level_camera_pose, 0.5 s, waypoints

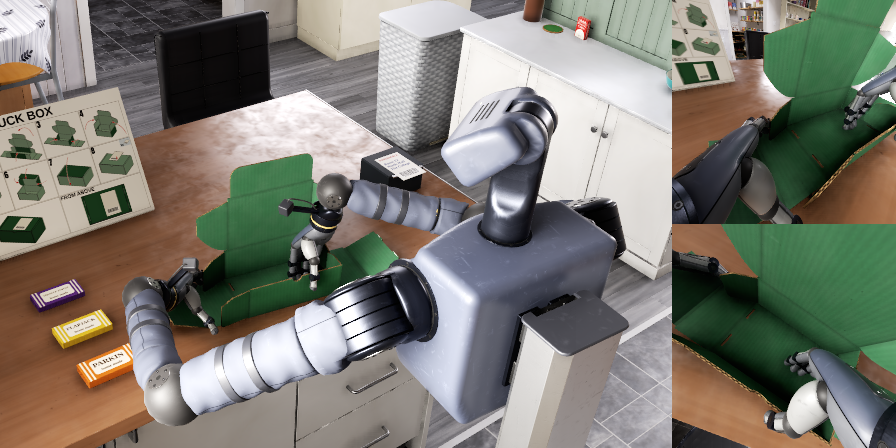R 4 1145 1428, 9 87 -48, -48 46 75, 77, tips 18 13 125, 22 106 124, 4 103 125, -12 103 122, -28 103 103. L -187 1169 1362, 64 75 17, 25 0 -97, 96, tips 15 36 107, 21 -131 106, 4 -131 108, -12 -131 104, -31 -125 83. Base. Camera 2129, 3 57 82, 100 -6 0
R501786607509587452452546575077t500500500i500500500m500500500r500500500l500500500 L453792591564575517525500403096t500500500i500500500m500500500r500500500l500500500 B500500500

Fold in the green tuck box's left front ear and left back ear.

R501789607510585449452549573079t500502500m500507499r499507498l500502500 L458793592560575528542500409096i501502502r499500499
